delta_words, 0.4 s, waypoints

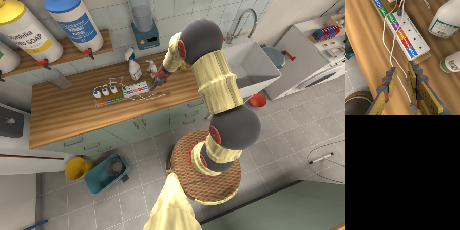R -149 832 543, -47 88 11, 14 -5 99, 26. Camera 976, 0 93 36, 100 0 0

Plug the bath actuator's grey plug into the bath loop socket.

R right 86 down 39 away 15 tipnear 3 ccw 8 tipright 27
